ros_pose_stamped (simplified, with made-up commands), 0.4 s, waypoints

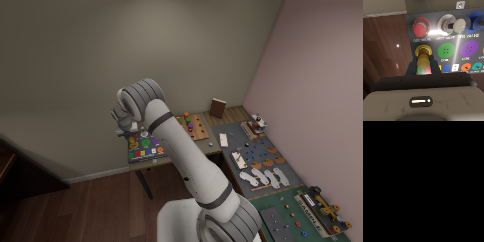R 555 383 808, 0 -1 -100, 13 -99 1, 30. Base. Camera 3 142 1528, 68 -8 -73, -11 -99 0
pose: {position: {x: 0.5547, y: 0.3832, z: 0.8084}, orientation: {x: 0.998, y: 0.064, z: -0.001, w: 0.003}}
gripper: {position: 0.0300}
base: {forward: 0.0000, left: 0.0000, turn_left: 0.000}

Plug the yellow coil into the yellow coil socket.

pose: {position: {x: 0.5547, y: 0.3832, z: 0.7983}, orientation: {x: 0.998, y: 0.064, z: -0.001, w: 0.003}}
gripper: {position: 0.0186}
base: {forward: 0.0002, left: 0.0000, turn_left: 0.000}
